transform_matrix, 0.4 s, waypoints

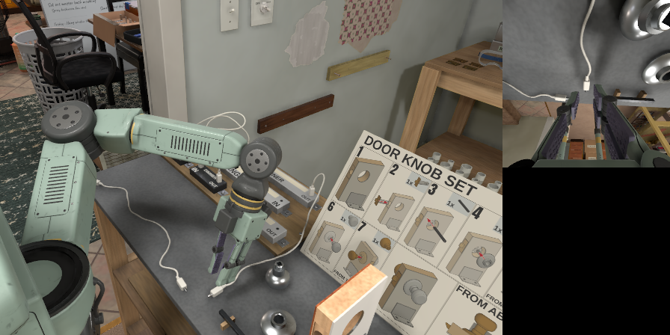R 524 16 60, -39 -3 -92, 8 -100 0, 24. Base. Camera 220 -404 659, 55 62 -56, 77 -64 4
matrix: 0.916 0.079 -0.393 0.524 0.073 -0.997 -0.031 0.016 -0.394 0.000 -0.919 0.060; gripper: 0.024
base: 0.000 0.000 0.000

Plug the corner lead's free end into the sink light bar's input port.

matrix: 0.798 0.010 -0.602 0.528 0.006 -1.000 -0.008 0.014 -0.602 0.002 -0.798 0.027
